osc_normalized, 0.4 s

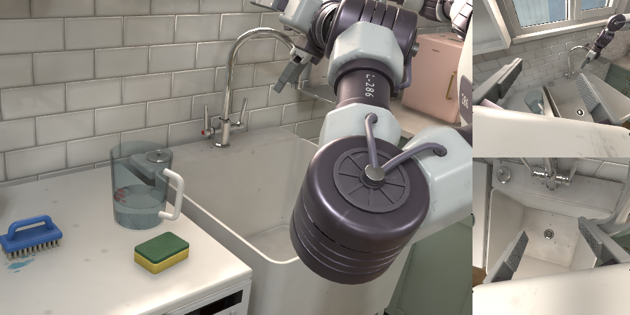R 406 -611 543, 39 -12 -91, -32 -95 -1, 96. L 429 -67 807, 43 -90 -7, -85 -38 -37, 104. Camera 434 815 942, 5 -91 -41, -99 -10 11

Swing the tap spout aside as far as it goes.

[-0.029, -0.206, 0.001, -0.003, -0.008, 0.154, -0.85, 0.002, -0.001, -0.001, 0.000, 0.000, 0.000, -1.00]
